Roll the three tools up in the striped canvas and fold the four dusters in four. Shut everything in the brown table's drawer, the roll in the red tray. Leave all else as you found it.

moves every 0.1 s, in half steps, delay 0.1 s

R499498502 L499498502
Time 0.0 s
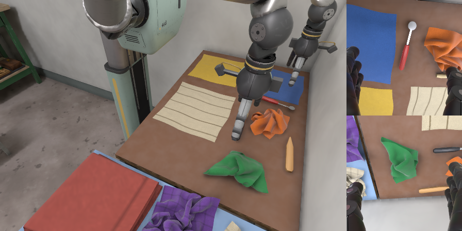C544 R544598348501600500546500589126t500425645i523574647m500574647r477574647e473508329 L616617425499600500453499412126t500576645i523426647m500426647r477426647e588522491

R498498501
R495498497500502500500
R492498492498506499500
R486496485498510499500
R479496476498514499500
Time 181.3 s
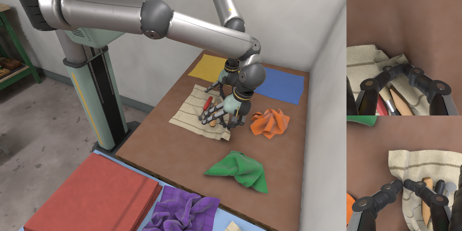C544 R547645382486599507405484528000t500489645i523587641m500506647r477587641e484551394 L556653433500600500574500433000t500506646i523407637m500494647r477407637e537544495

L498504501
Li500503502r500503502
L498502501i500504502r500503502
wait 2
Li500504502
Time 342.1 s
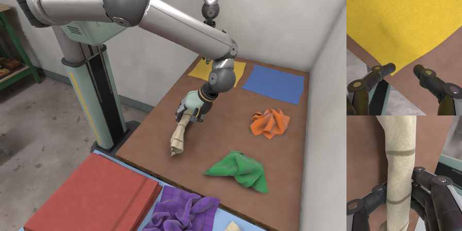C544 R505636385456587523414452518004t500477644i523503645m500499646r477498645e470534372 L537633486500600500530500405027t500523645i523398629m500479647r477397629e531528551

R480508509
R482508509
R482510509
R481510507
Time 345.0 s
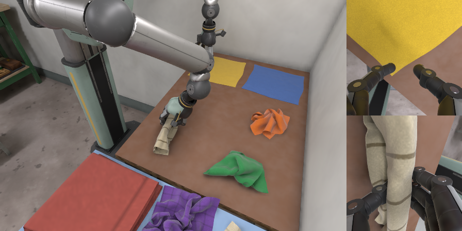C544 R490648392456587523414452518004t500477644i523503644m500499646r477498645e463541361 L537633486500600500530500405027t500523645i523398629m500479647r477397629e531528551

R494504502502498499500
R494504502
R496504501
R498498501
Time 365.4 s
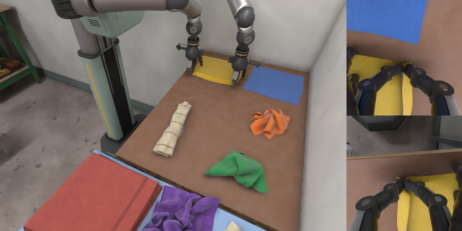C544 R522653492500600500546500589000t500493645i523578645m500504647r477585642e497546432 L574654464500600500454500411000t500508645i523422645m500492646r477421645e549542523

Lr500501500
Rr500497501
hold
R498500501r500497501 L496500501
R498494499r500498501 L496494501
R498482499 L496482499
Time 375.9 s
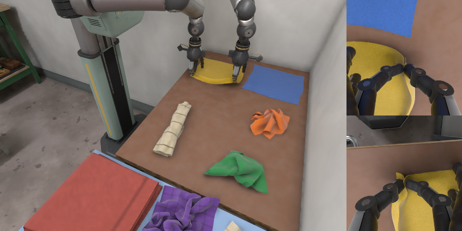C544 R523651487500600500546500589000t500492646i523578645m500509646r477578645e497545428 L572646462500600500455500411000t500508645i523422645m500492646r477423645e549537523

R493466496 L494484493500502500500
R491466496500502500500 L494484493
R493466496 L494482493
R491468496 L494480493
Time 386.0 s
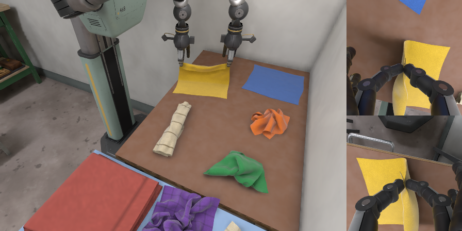C544 R507632477500600499520501598000t500492645i523578645m500509646r477578645e491523416 L561629466500600500481500402000t500508645i523422645m500492646r477423645e547522532

R491504480 L488504470
R491504480 L490504470
R491506480 L491506471
R491510480 L491510473
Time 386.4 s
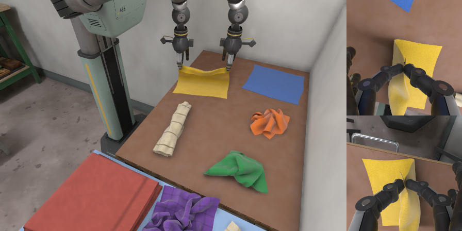C544 R505633472500600499520500598000t500492645i523578645m500509646r477578645e490523412 L560630460500600500480500402000t500508645i523422645m500492646r477423645e546523526

R493512479 L491514473
R493512481 L491516473
R491512482 L490518478
R491514482 L491520480
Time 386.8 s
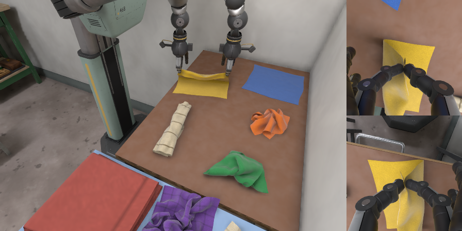C544 R504636468500600499520500598000t500492645i523578645m500509646r477578645e489525408 L558634454500600500480500402000t500508645i523422645m500492646r477423645e546526520

R494516483 L493520479
R494516483 L493520479
R494516483 L493522479
R494516483 L495522481
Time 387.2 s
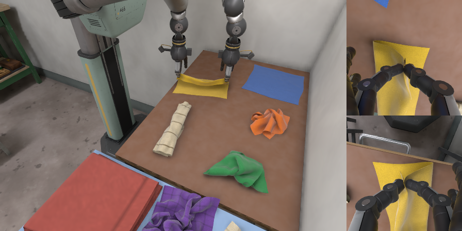C544 R503640464500600499520501598000t500492645i523578645m500509646r477578645e489527405 L557639449500600500480500402000t500508645i523422645m500492646r477423645e545530515

R495518487 L494524485
R496520491 L495524489
R499524496e504514501 L498528499
R499526504e508518506 L500530506
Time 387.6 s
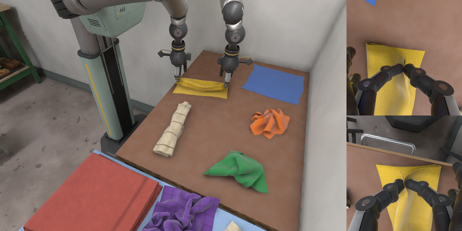C544 R502644461500600499520501598000t500492645i523578645m500509646r477578645e488530403 L556644446500600500480500402000t500508645i523422645m500492646r477423645e544534510

R501528510e509522512 L500528508
R501526510e509524510 L501526510
R501520510e507518513 L501520510
R500514508 L500514508
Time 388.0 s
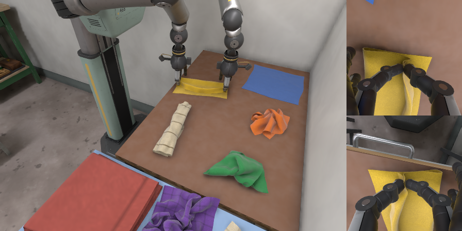C544 R503650463500600499520501598000t500492645i523578645m500509646r477578645e490534405 L557651448500600500480500402000t500508645i523422645m500492646r477423645e545538510

hold
hold
R496500501
hold
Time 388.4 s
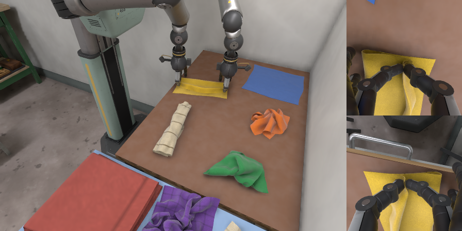C544 R503652464500600499520501598000t500492645i523578645m500509646r477578645e491535407 L557652448500600500480500402000t500508645i523422645m500492646r477423645e545539511

hold
R498498501
R498498499
R497498497 L497498497
R496498493 L496496493
R497496488 L495496489
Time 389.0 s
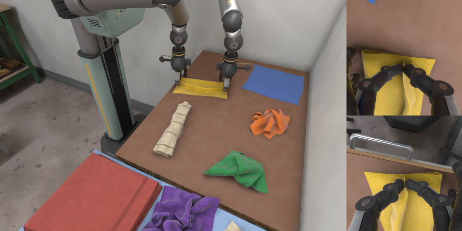C544 R503652464500600499520501598000t500492645i523578645m500509646r477578645e491535407 L557652448500600500480500402000t500508645i523422645m500492646r477423645e545539511

R497496488 L495496487
R495498487 L495498487
R493498487 L495498487
R493500487 L495498487
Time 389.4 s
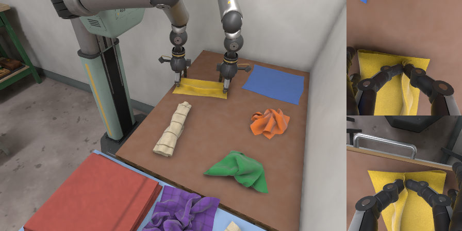C544 R502651461500600499520500598000t500492645i523578645m500509646r477578645e490535404 L557652446500600500480500402000t500508645i523422645m500492646r477423645e544539508

R495500489 L497498488
R496500493 L497500490
R497498497
R498498499 L498498499
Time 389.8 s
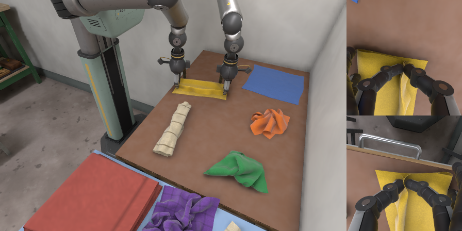C544 R502651459500600499520500598000t500492645i523578645m500509646r477578645e489535402 L556652443500600500480500402000t500508645i523422645m500492646r477423645e543540506

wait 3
R498500501
hold
L499500502
R498500501
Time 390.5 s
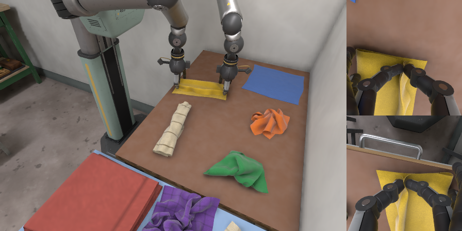C544 R501651458500600499520500598000t500492645i523578645m500509646r477578645e489535402 L556652443500600500480500402000t500508645i523422645m500492646r477423645e543540506

L498500501
hold
R498500501 L498500501
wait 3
Rt500514492i500502499m500479489r500502499 Lt500487493i500498499m500521489r500497499
R497498497t500501497i500512494m500493496r500511494 L498498499t500498497i500490495m500508495r500488494
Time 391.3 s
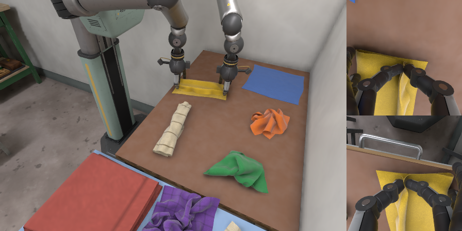C544 R501652458500600499520500598000t500492645i523578645m500509646r477578645e489535402 L556653443500600500480500402000t500508645i523422645m500492646r477422645e543540506

R497498495t500486499i500520488m500511499r500517490 L497498497t500510500i500482490m500493500r500482489
R497500495t500481500i500518488m500517501r500520488 Lt500514500i500482489m500487500r500480487
R497500495t500479500i500515489m500520501r500517489 L497498497t500515501i500487491m500485501r500487491
R497498495t500488500m500512501 Lt500510500i500491492m500490501r500491493
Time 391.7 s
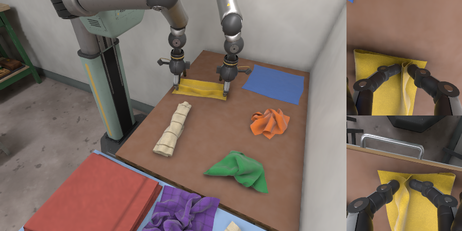C544 R501652457500600499520500598020t500480645i523596635m500519646r477596635e488535401 L556653442500600500480500402013t500516645i523405635m500485646r477403634e543541505

R497498495m500505500 L498498499t500505500i500494495m500496500
R497498495t500499500r500502498 L498498499t500501500
R497500495m500499500 L495498497
R497500495 L495500497
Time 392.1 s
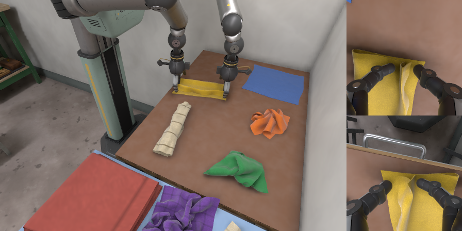C544 R501652456500600499520500598037t500472645i523603629m500527646r477601631e488535400 L556653441500600500480500402027t500523645i523397629m500479646r477398630e543541504

R497500497 L497500497
R497500497
R497500497 L498500499
hold
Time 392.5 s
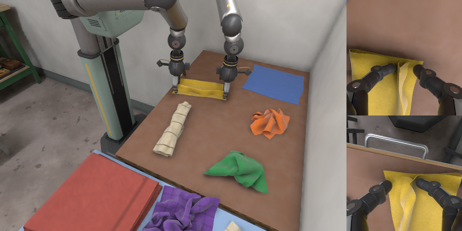C544 R501652455500600499520500598036t500472645i523603629m500526646r477601631e487535399 L556653440500600500480500402027t500523645i523397629m500479646r477398630e542541504

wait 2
R501496502t500503500m500497500r500502498 L499496502t500497500m500502500
R501494504t500507500m500493500 L499494504t500495500m500504500
R500494506t500510500m500490500 L500492506
R498494507t500503499m500496499r500502498 L500494506t500495500m500504500
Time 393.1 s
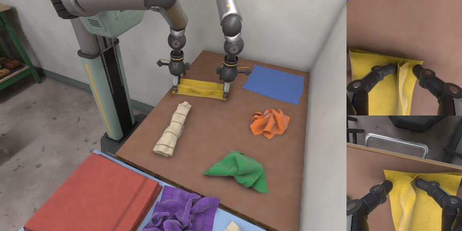C544 R501652455500600499520500598032t500474645i523603629m500524646r477601631e487535399 L556653441500600500480500402023t500521645i523397629m500480646r477398630e543541504

R500496508t500508498i500498502m500489497r500499500 L500496506m500504500
R500498508t500501500i500500499m500499500r500502498 L500498506t500498499
R500500508 L500498506t500493498i500504503m500510497r500503502
R500500508t500505499i500499500m500493498r500503498 L500498506t500499500i500500499m500501500r500500499
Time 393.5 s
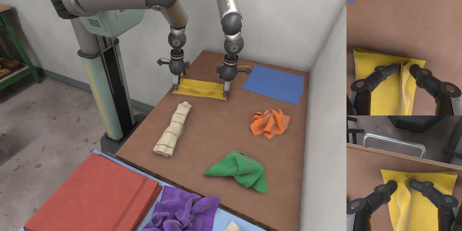C544 R501651457500600499520501598015t500481644i523601630m500514645r477598633e488535400 L556652442500600500480500402015t500517645i523397629m500484646r477398630e543540505

R500502506t500500501i500503498m500501501r500504496 L499500504t500496499i500501501m500505498r500501500
R499504502m500500501 L499504502t500502501i500497498m500497502r500497498
R498502501t500505499i500503497m500493498r500501499 Lt500502501r500499500
Rt500500501i500503497m500501501r500502499 Lr500499499
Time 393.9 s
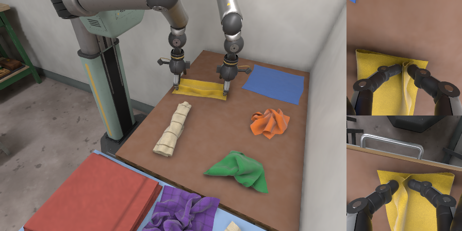C544 R501652458500600499520501598014t500482645i523599632m500514646r477601631e488535401 L556653443500600500480500402007t500514644i523398629m500489645r477399630e543540506

Rt500501500i500504497
Ri500504496m500505502 Lm500499500
Lr500497497
Lr500496496
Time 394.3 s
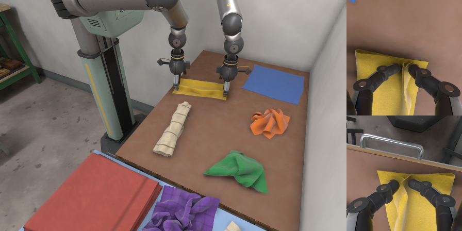C544 R501652458500600499520501598013t500483645i523601631m500514647r477602630e488535401 L556653443500600500480500402012t500515645i523397629m500486647r477401632e543541506

R498500501m500501500r500502498 L498500501r500496496
R498502501 L498502501
L498502501
R498500501 L498502501
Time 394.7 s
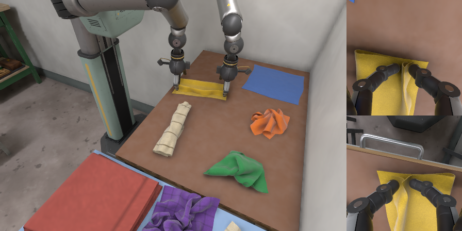C544 R501652458500600499520500598014t500483645i523602629m500515647r477601631e488536401 L556653443500600500480500402012t500516645i523397629m500486647r477401633e543541505

R498500501 Lr500496496
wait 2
Lr500496496
R498500501
L498500501
R498502501 L498502501
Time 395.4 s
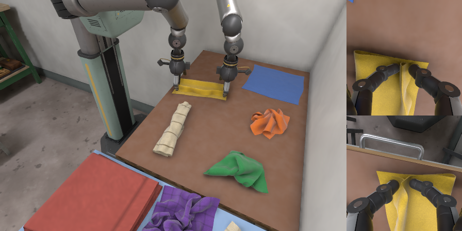C544 R501653458500600499520500598014t500483645i523602629m500515647r477601631e489536401 L556654442500600500480500402012t500516645i523397629m500486646r477402633e543541505

Lr500496496
R498502501
Lt500501500
Lm500499501
Rt500499500 Lr500494494
hold
Rm500502501
Rt500498501m500503501 Lt500502500m500498501r500496496
R498502499t500494501m500508501 Lt500505500m500494501
R497502495t500489501m500513501 L497502497t500508500m500489500
R497500495t500484500m500518500 L497502495t500511500m500484500
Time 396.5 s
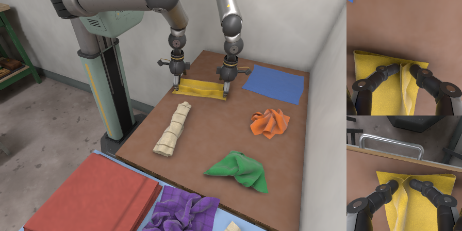C544 R501653458500600499520500598017t500481645i523602629m500516646r477601631e489536401 L556654442500600500480500402016t500518645i523397629m500485646r477401633e543541505

R497502495t500481500m500521500 L497500495t500512500m500480500
R497502495t500486499m500518499 L497500497t500511500m500481500r500496496
R497500495501500502500t500496500m500514500 L497502497t500508500m500485500
R497500495t500502500 L495502497t500503500
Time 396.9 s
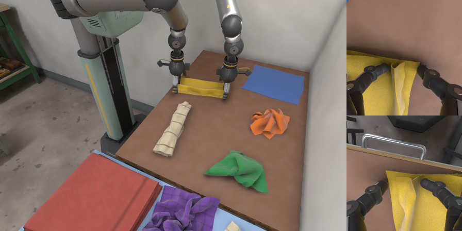C544 R501653456500600500520500598053t500464645i523602629m500535645r477601631e488536400 L556654441500600500480500402045t500530645i523397629m500467646r477402633e543542504

R497502495 L497500497m500495501
R497502495m500501501 L497500497m500498501r500496496
R497500495m500498502 L497502497m500500501
R497500495m500496502 L497502497m500503501
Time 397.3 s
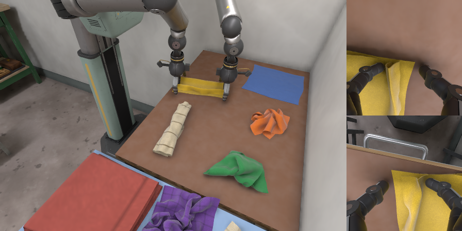C544 R501653455500600500520500598056t500467645i523602629m500540646r477601631e487536398 L555654440500600500480500402053t500532645i523397629m500462646r477402633e542542503

R497502495m500493501 L497502495m500505501
Rm500492501 Lm500507501r500496496
Rm500491500 Lm500509501
Rm500491500 L498502499m500509501
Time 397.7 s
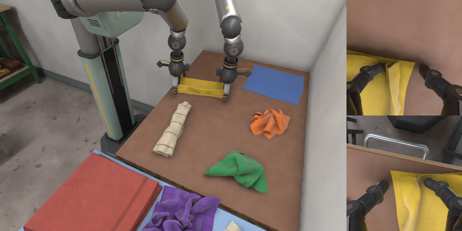C544 R501653455500600501520499598052t500467645i523602629m500537647r477601631e487536397 L555654439500600500480500402051t500532645i523397629m500463647r477402633e542542502

Rm500491500 Lm500509500
Rm500492500 Lm500508500r500496496
R497502497 Lm500507500
Rm500495500
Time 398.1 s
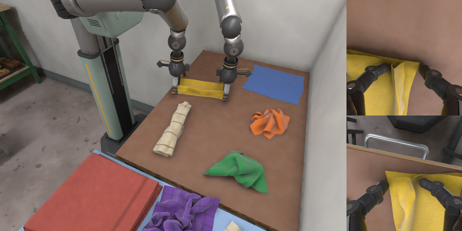C544 R501653455500600501520499598045t500467645i523602629m500530647r477601631e487536397 L555654439500600500480500402044t500532645i523397629m500470647r477402634e541542502

hold
Rm500498500
Rt500503500m500496500r500502498 L498502501t500498500m500504500r500495495
R499500498t500505500m500495500 L498500501t500495500m500506500
R499498498t500505500 L498496501
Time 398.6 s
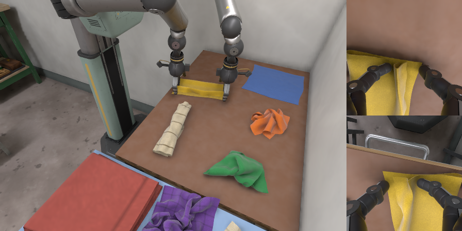C544 R500653454500600500520500598040t500468645i523602629m500526646r477601631e487536397 L555654439500600500480500402040t500531645i523397629m500474647r477403634e542542502

R498496501t500505500m500495500r500502498 L498494501t500495500m500505500
R499494502t500505500m500496500 L499494502t500495500m500505500
R499492502t500505500m500496500 L497492503t500495500m500505500
R499492502t500505500m500496500 L497492505t500495500m500505500
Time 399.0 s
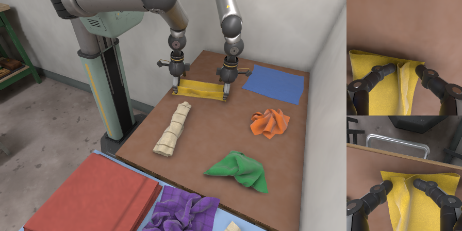C544 R501652454500600500520500598029t500474645i523602629m500521646r477600631e487536398 L555653439500600500480500402028t500526645i523397629m500480647r477402633e542542502

R499494502t500505500m500496500 L499492504t500495500m500505500
R499494504t500505500m500496500 L501494504t500495500m500505500
R499496504t500505500m500496500 L500496506t500495500m500505500
R501498504t500505500m500496500 L500498506t500495500m500505500
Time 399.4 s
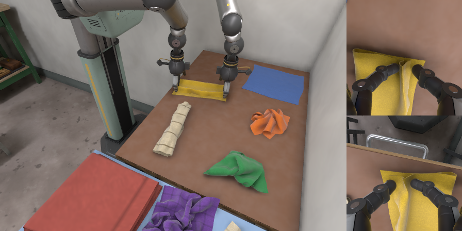C544 R501651455500600500520500598020t500479645i523602629m500517646r477600631e487535398 L556652440500600500480500402017t500520645i523397629m500486647r477402633e542541503

R502498506t500505500m500496500 L500498506t500495500m500505500
Rt500505500m500496500 L500498506t500495500m500505500
R497500505t500505500m500495500 L500498506t500495500m500505500
R497500505t500505500m500495500 L500498506t500495500m500505500
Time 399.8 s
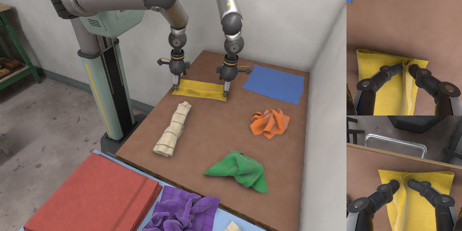C544 R501651456500600500520500598010t500484645i523602629m500512646r477600631e487535399 L556652441500600500480500402006t500515645i523397629m500491647r477402633e543540504

R499498504t500505500m500495500 L500498508t500495500m500506500
Rt500505500m500495500 L500498508t500495500m500506500
R499498504t500505500m500495500 L500498506t500495500m500506499
R499500504t500505500m500495500 L500498506t500494500
